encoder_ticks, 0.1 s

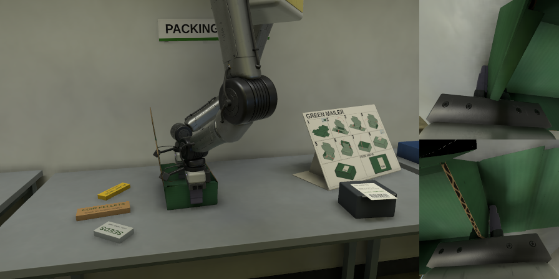R joints 17 10 -62 59 23 -60 10, 346 -74 824, 0 1 -100, 63 -78 0, 7. L joints -18 7 -30 83 -4 -64 72, 181 110 829, 0 0 -100, 63 -78 0, 9. Torso joints 678. Base. Camera -283 891 1245, 45 -86 -24, -89 -46 -3
2237,2163,1339,2725,2305,1364,2165,7,1839,2123,1701,2993,2000,1320,2863,9,678,0,0,2048

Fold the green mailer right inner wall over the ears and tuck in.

2238,2164,1340,2726,2306,1359,2164,47,1841,2120,1699,2981,1998,1330,2864,8,678,0,0,2048
